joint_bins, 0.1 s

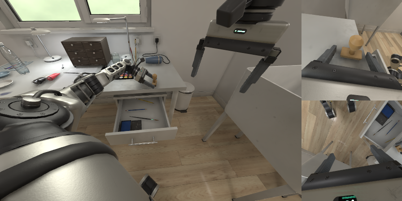R joints 122 0 -92 73 -59 97 -106, 398 66 473, 0 0 -100, 0 100 0, 110. L joints 53 53 -41 44 123 -78 93, 567 403 251, 44 -75 -50, -87 -50 0, 91. Torso joints 234. Camera 105 53 608, 58 47 -67, 63 -78 0

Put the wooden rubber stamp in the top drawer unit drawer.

128 128 128 128 128 128 128 255 128 128 128 128 128 128 128 117 128
